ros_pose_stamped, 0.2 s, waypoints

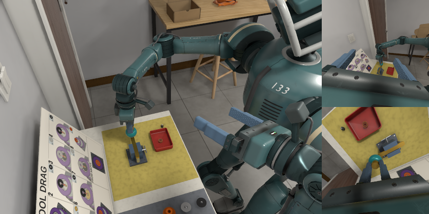R 512 -180 106, 0 0 -100, 29 96 0, 22. L 368 173 461, 42 -90 -11, -86 -35 -38, 110. Base. Camera 577 486 841, -19 -69 -69, -96 29 -2
right_pose: {position: {x: 0.5117, y: -0.1799, z: 0.1056}, orientation: {x: -0.145, y: -0.989, z: 0.001, w: 0.001}}
right_gripper: {position: 0.0218}
left_pose: {position: {x: 0.3680, y: 0.1734, z: 0.4610}, orientation: {x: 0.540, y: -0.516, z: 0.620, w: 0.241}}
left_gripper: {position: 0.1100}
base: {forward: 0.0000, left: 0.0000, turn_left: 0.000}

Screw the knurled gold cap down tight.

right_pose: {position: {x: 0.5118, y: -0.1801, z: 0.1055}, orientation: {x: -0.244, y: -0.970, z: 0.001, w: 0.001}}
right_gripper: {position: 0.0000}
base: {forward: -0.0002, left: 0.0000, turn_left: 0.000}
